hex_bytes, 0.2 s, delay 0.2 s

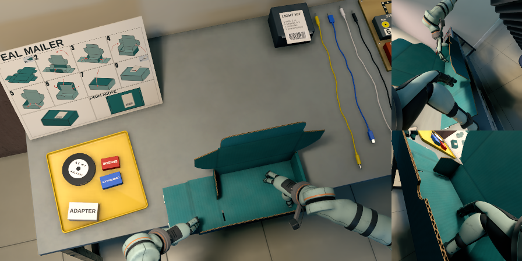R 236 1328 309, -1 100 -1, -64 0 77, 81, tips 13 -11 103, 18 89 104, 4 89 105. L -43 1302 190, 0 98 19, -86 9 -50, 81, tips 13 13 102, 18 -89 104, 4 -90 105. Base. Camera 2143, 0 94 35, 100 0 0

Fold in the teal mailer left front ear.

8017FC7FF80080080000080080080080080080080080080096B8507D57FA811766000800800800800800800800800800800800800
